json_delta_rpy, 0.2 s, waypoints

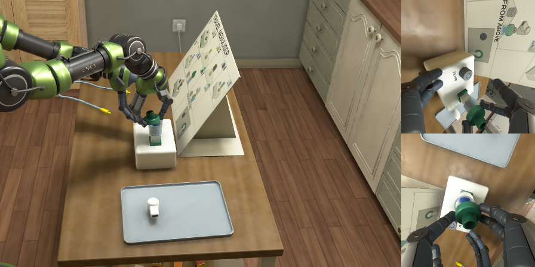R 599 -149 149, -2 -2 -100, -99 11 2, 39, tips 0 -29 145, 12 27 147, -12 26 147. L 642 -66 122, 40 -55 -73, 59 -46 67, 91, tips 0 54 146, 12 -54 146, -12 -53 146. Base. Camera -55 -1148 980, 52 62 -59, 79 -61 6

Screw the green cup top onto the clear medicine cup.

{"right": {"position": {"x": 0.0, "y": 0.1, "z": -4.3}, "rotation": {"roll": 0.9, "pitch": 0.8, "yaw": -0.1}, "grip": 0.19, "thumb": {"thumb_x": 0.0, "thumb_y": 8.9, "thumb_z": -1.6}, "index": {"index_x": 0.0, "index_y": -6.4, "index_z": -1.4}, "middle": {"middle_x": 0.0, "middle_y": -5.5, "middle_z": -1.7}}, "left": {"position": {"x": -3.3, "y": 1.1, "z": -7.8}, "rotation": {"roll": -0.1, "pitch": -0.3, "yaw": -0.3}, "grip": 0.82, "thumb": {"thumb_x": 0.0, "thumb_y": -0.3, "thumb_z": -0.7}, "index": {"index_x": 0.0, "index_y": -24.0, "index_z": -5.0}, "middle": {"middle_x": 0.0, "middle_y": -0.1, "middle_z": 0.0}}, "base": {"forward": -0.4, "left": 0.0, "turn_left": 0.0}}
